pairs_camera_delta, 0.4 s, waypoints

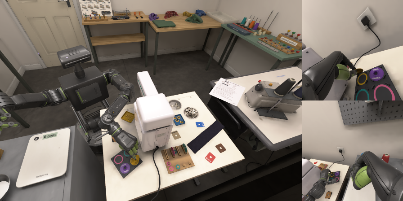R -422 74 421, 66 34 67, 30 70 -65, 0, tips 21 44 80, 17 48 125, 6 44 74, -10 40 66, -22 39 60. L -89 280 679, 36 82 44, -70 -7 71, 0, tips 15 -41 125, 16 -53 126, 6 -44 64, -10 -43 57, -22 -41 52. Base. Camera 1515, 4 -68 -73

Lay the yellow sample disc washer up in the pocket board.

R: position x=+0 y=+0 z=+0 thumb thumb_x=+0 thumb_y=+0 thumb_z=+0 index index_x=+0 index_y=+0 index_z=+0 middle middle_x=+0 middle_y=+0 middle_z=+1 ring ring_x=+0 ring_y=+0 ring_z=+0 little little_x=+0 little_y=+0 little_z=+0 | L: position x=+0 y=+6 z=+7 thumb thumb_x=+0 thumb_y=-1 thumb_z=+0 index index_x=+0 index_y=+1 index_z=+0 middle middle_x=+0 middle_y=+0 middle_z=+1 ring ring_x=+0 ring_y=+0 ring_z=+0 little little_x=+1 little_y=+1 little_z=+1 | base forward=+0 left=+0 turn_left=+0.0
